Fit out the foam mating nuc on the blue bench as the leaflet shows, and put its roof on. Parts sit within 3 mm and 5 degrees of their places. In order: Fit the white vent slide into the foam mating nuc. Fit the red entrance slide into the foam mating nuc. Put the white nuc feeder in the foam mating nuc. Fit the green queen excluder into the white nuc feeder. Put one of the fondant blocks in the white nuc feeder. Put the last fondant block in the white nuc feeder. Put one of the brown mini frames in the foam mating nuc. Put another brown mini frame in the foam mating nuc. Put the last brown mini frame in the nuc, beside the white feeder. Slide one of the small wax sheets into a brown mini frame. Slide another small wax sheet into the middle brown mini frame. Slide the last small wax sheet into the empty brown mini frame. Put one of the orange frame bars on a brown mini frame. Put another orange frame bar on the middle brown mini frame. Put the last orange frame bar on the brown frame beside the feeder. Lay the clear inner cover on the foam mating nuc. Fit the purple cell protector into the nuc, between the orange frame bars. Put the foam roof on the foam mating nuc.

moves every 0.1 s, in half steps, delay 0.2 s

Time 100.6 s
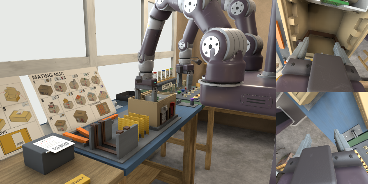C511 R562553542500600500453500588071e587436517 L507566494499600500585500447078e529451462

L502498498
L500494498
L500476498
L500456498
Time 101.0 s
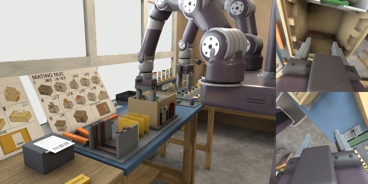C511 R562553542500600500453500588071e587436517 L508566494500600499585500447065e529451462

L500446496
L497448488500500500491
L486464471
L475482450
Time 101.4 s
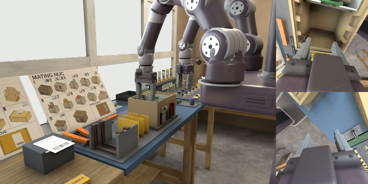C511 R562553541500600500453500588071e587436517 L507557494499600500585501447065e531446459

L463494429
L455500415
L454502409
L452502407
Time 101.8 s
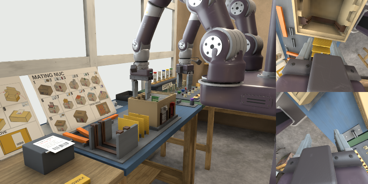C511 R562553542500600500453500588071e587436517 L500553480500600500585500447056e527440449

L452502407
Re500500498 L452502409e465492458
L452502409
L454502407498500500500
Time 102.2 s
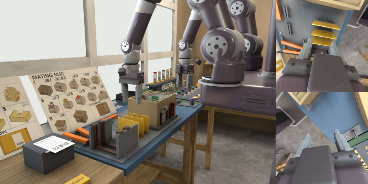C511 R562553541500600500453500588071e587436517 L490554460500600500585500447056e521438438

L454502409
L454502413
L461502425
L472500444
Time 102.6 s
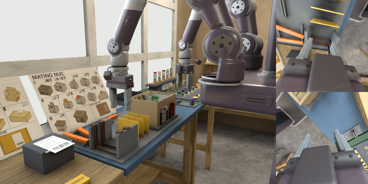C511 R562553541500600500453500588071e587436517 L481554443501600500585500447056e516438430

L486500471
L497498490
hold
L502498500
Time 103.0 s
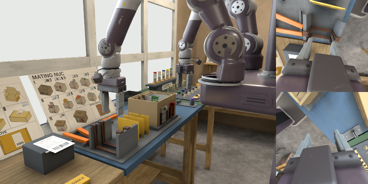C511 R562553541500600500453500588071e587436517 L476555434501600500585499447056e512439424

hold
Re506506494 Le506506498
L502514500
L504534502
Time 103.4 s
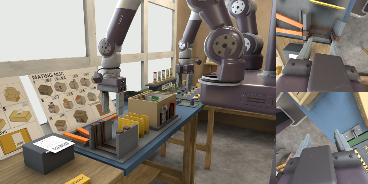C511 R562553541500600500453500588071e587436516 L476555434500600499585499447056e513440424

L502546502500500502500
L502550500500500502506
L502546500
L502536500
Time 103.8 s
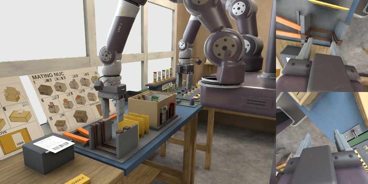C511 R562553541500600500453500588071e588436516 L476563434500600499585500448056e510444425

L502524498
L502510498500500500524
L502498500
L502494500
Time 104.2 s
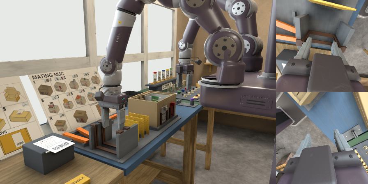C511 R562553541500600500453500588071e588436516 L476570434500600499585500447076e505450426

L502494498
hold
hold
L502498500
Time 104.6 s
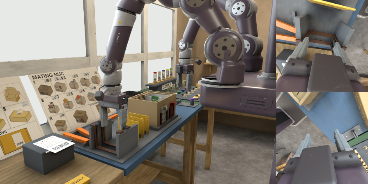C511 R562553541500600500453500588071e588436516 L476569434500600499585500447078e505450426

hold
hold
hold
L502498500
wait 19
L502476500
L502452500
L504440500
L504436498
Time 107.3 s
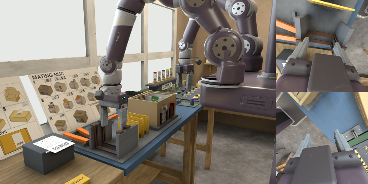C511 R561553541500600500453500588071e588436516 L476568434500600499585500447078e506448426

L502434498
L500434500
L502436504
L507440511
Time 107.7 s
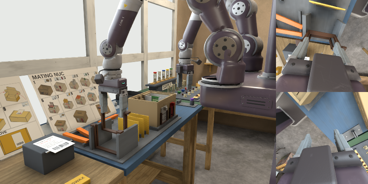C511 R562553541500600500453500588071e588436516 L476554434499600499585500448078e514439424

L520454533
L534468558
L543474577
L550476587
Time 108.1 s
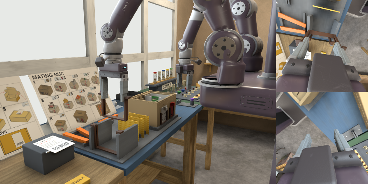C511 R562553541500600500453500588071e588436516 L478542437500600499585500448078e522433423

L552476592
L552476592
L552476590504500498500
L552476590
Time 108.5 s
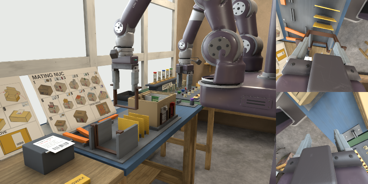C511 R562553541500600500453500588071e588436516 L488537456499600498585500448078e529430431

L552476592
L554480592
L552492592
L550506589
